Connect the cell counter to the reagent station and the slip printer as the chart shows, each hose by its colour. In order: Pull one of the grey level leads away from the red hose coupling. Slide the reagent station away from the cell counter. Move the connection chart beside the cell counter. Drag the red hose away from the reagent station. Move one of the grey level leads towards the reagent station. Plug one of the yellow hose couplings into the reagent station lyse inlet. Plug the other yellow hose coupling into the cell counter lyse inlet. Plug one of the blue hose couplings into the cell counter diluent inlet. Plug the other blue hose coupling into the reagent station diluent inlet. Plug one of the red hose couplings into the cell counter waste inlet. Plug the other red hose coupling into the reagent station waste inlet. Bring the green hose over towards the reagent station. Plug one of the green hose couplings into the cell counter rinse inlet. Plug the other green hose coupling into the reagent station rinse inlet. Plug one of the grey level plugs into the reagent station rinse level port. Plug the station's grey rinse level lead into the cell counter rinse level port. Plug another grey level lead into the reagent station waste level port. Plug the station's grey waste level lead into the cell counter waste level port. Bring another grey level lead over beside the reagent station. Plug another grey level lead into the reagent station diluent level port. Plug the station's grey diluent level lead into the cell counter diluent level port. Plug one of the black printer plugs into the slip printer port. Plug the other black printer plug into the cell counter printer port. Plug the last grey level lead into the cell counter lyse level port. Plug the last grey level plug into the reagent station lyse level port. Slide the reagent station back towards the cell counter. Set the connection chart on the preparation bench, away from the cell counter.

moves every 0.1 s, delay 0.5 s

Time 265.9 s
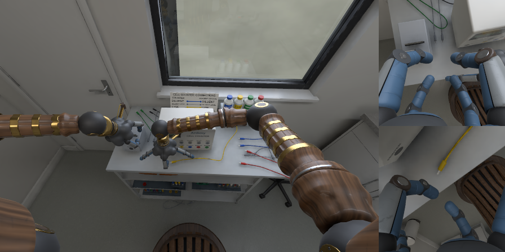C551 R468703353500600500505500400024t500478663i646500657m500522663r354500658e569605346 L428658364511587549581464546055t500537679i538499679m500462679r462500679e338556281 E500550

R505537508501506501500e495519492
R503536505501505501500e492517493
R502528502
R501519499501501500500
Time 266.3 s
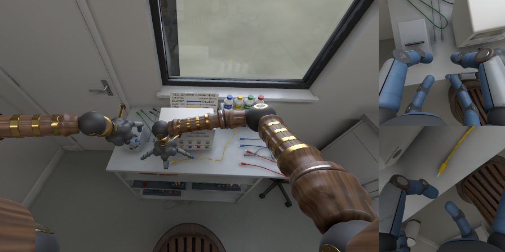C551 R469708355500600500502500400025t500477663i646500657m500522663r354500657e568609344 L428658364511587549581464546055t500537679i538499679m500462679r462500679e338556281 E500550

R501509499
hold
hold
hold
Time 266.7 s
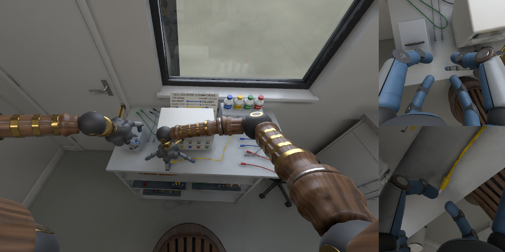C551 R470724358500600499494499400025t500477663i646500657m500522663r354500658e566616341 L428658364511587549581464546055t500537679i538499679m500462679r462500679e338556281 E500550

hold
hold
hold
hold
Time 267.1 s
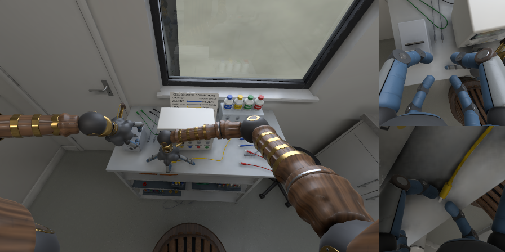C551 R470728359500600500493500400025t500477663i646500657m500522663r354500658e566617341 L428658364511587549581464546055t500537679i538499679m500462679r462500679e338556281 E500550

Rt500505500m500495500
hold
Rt500505500m500495500
Rt500505500m500495500
Rt500505500m500495500
Rt500505500m500495500
Rt500505500m500495500
Rt500502498i499500501m500496497
